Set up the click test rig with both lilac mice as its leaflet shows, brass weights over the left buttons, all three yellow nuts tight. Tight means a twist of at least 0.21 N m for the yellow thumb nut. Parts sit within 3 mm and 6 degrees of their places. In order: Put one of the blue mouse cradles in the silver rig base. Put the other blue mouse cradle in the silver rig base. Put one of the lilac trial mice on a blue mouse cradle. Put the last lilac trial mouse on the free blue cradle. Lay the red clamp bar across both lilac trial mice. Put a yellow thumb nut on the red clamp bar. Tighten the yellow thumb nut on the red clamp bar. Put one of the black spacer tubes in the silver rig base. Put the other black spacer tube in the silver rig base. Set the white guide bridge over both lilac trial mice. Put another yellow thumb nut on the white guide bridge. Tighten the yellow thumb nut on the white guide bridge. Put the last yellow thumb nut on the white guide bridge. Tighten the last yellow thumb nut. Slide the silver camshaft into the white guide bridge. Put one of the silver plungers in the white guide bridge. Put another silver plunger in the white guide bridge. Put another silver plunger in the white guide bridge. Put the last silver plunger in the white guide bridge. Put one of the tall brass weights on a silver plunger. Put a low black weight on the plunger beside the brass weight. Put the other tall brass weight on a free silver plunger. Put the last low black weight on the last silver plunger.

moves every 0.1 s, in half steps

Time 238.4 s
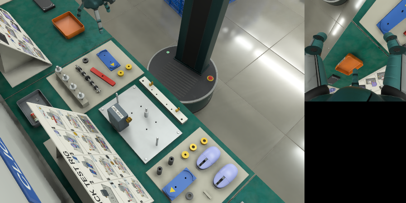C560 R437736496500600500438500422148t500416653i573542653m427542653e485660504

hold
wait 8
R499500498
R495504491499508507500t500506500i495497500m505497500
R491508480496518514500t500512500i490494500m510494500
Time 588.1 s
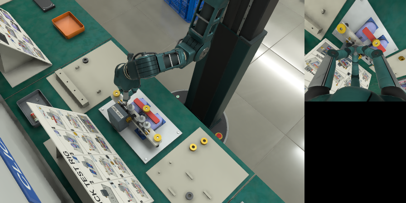C560 R480726384493600499583506444006t500489652i510506652m490506652e543693417

hold
hold
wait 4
R500502500
R500504500502502499500
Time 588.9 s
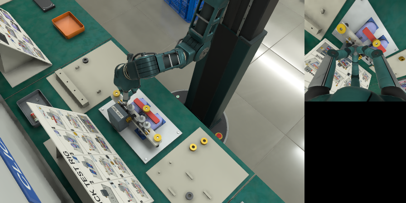C560 R479727384493600500583506444006t500489652i510506652m490506652e543693417

R500506500
R500506500
R500506500
R500506500
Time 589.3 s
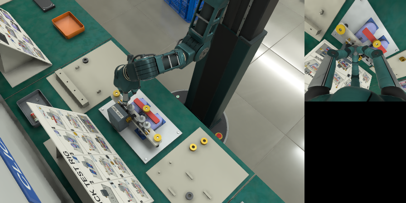C560 R479728384493600500582506444006t500489652i510506652m490506652e543693417

R498504501
R497504500
R497506500
R497506500
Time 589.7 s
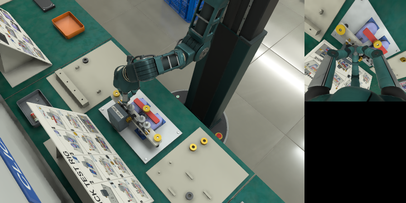C560 R479730384493600500582505444006t500489652i510506652m490506652e543693417

R498506501
R498506501500500497500
hold
hold
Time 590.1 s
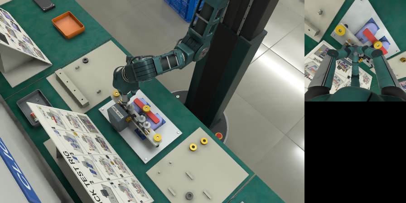C560 R479731384495600500582504444006t500489652i510506652m490506652e543693417

hold
R497504500499500496500
R494510500498500491500
R494514500499500490500
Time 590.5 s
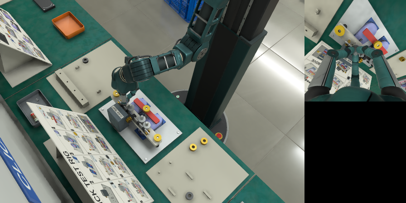C560 R478732384499600499583501444006t500489652i510506652m490506652e541693417

R496518501499500493500
R498518501500500497500
R500516500
R502512499
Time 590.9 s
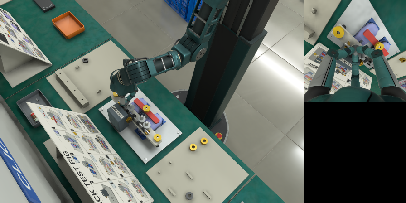C560 R478736384501600500583499444006t500489652i510506652m490506652e540693416

R502508499
hold
hold
hold
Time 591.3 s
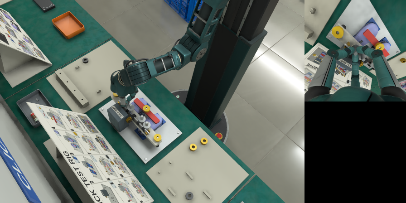C560 R478736384501600500583499444006t500489652i510506652m490506652e541693416

hold
Rt500509495i486492491m513493491
Rt500504498i494497497m506497497
Rt500499500i501500500m499500500
Rt500499500
Rt500498500i501501500m499501500
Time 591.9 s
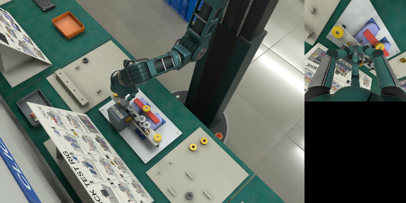C560 R478736384501600500583499444010t500487652i512507653m488507652e541693416

Rt500498500i502501500m498501500
Rt500496500i504502500m496502500
Rt500490500i508505500m492505500
Rt500488500i510506500m490506500
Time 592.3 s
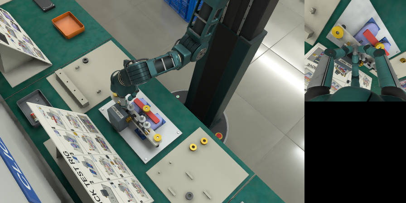C560 R478736384501600500583499444020t500482652i516509652m484509652e541693416

hold
hold
hold
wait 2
R500498500
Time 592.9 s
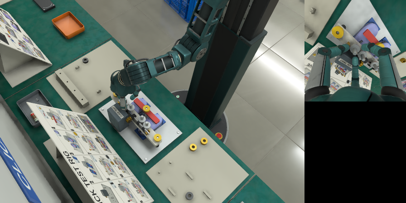C560 R478736384501600500583499444037t500473652i524514653m477514652e541693416

R500486500
R501470502
R519464495500496500500
R543466482500492500500
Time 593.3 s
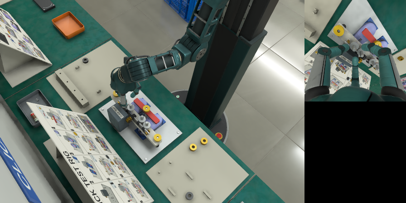C560 R479731384501600499583499444037t500473652i524514653m477514652e541693416

R568482472502486499500
R584502466502480499500
R592516464500476500500
R592522464500474500500
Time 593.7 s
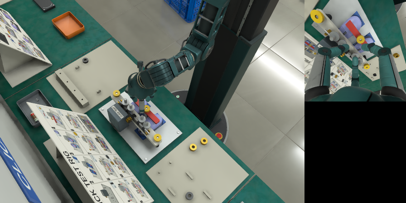C560 R497730377501600500590500457037t500473652i524514653m477514652e549694420

R590522464499472498500
R590522464499470498500
R591522462499470498500
R593522461499470498500
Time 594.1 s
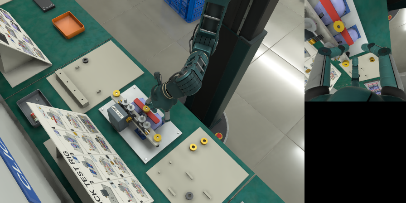C560 R516735369500600501597500477037t500473652i524514653m477514652e554695425

R593522461499470498500
R591522462499470498500
R592522464499472498500
R591520462499472498500
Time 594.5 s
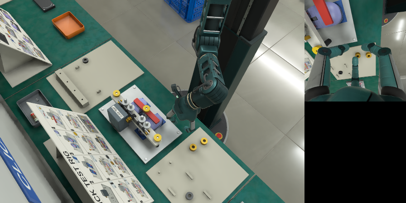C560 R537740361499600501600501499037t500473652i524514653m477514652e555695425

R588524462499476498500
R588526462499478498500
R574530469500484497500
R552530477500490497500
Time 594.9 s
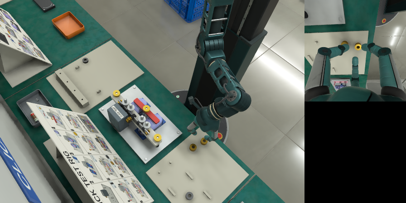C560 R555745353499600501599501516037t500473652i524514653m476514652e557694420

R529526488499494498500
R513520494
hold
hold
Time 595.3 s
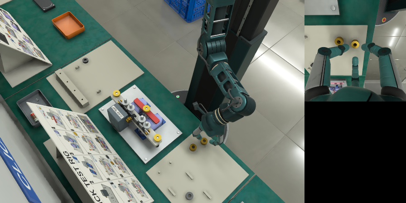C560 R559750352500600500598500518037t500473652i524514653m476514652e558694418

R500500500
hold
hold
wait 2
R497516500
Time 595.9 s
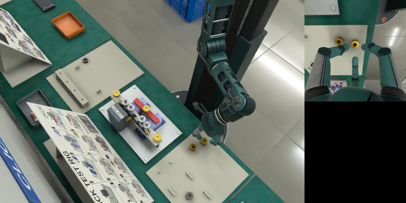C560 R559750352500600500598500518037t500473652i524514653m476514652e558694418

R499532498
R500538500
R500538500500498500500
R500534500
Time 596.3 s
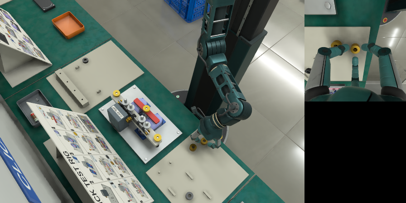C560 R559758352500600500598500519037t500473652i524514653m476514652e558694418

R500524500500500500500
R500514500
R500506500
hold
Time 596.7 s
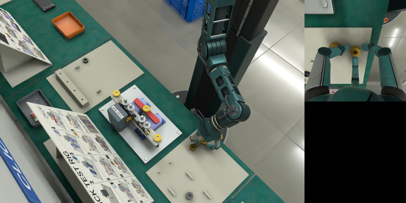C560 R559761352500600500598500519037t500473652i524514653m477514652e559694417

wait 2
Rt500504500i495497500m504498500
hold
Rt500504500m504498500
Rt500504500i495497500m504497500
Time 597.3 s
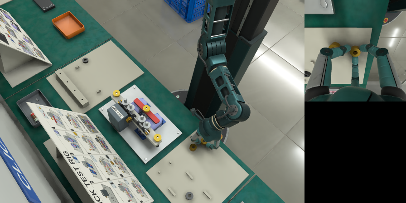C560 R559761352500600500598500519028t500478652i519511653m480511652e558694418

Rt500504500i495497500m504497500
Rt500504500i495497500m504497500
Rt500501499i497498498m503498498
Rt500506497i490495495m509495495
Rt500511495i485491491m515491492
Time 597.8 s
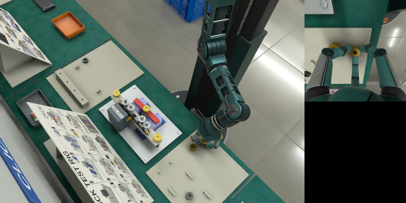C560 R559761352500600500598500519023t500480652i516509653m483510652e558694418

Rt500513494i483490490m516491491
R500498500i484491491m515491492
R500496500
R500490500
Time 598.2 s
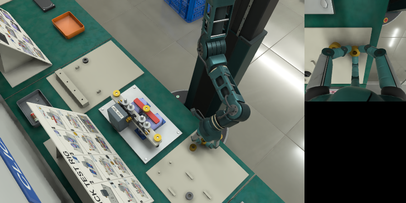C560 R559761352500600500598500519021t500480652i516509652m484509652e558694418

R500484500
R500480500
R500476500
R500476500
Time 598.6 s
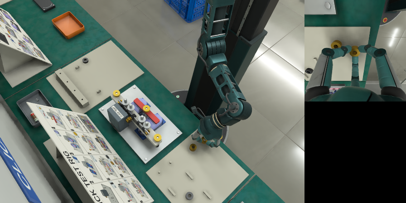C560 R559757352500600500598500519021t500480652i516509652m484509652e558694418

R500480500
R500486500
hold
hold
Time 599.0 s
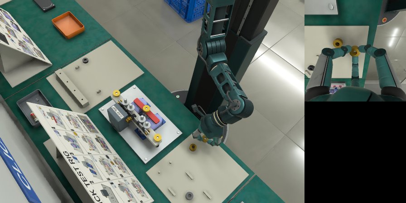C560 R559754352500600500598500519021t500480652i516509652m484509652e558694418

hold
R484492503
R465482506
R445472507
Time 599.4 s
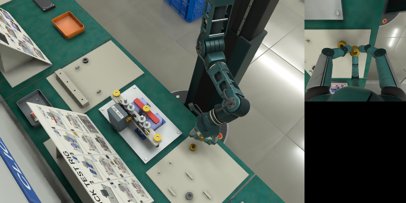C560 R554751352500600500598500519021t500480652i516509652m484509652e558694420

R431466508
R418460511i485490491m514490492
R411454512500500503500i485490491m514490492
R408454512i486490491m514490492
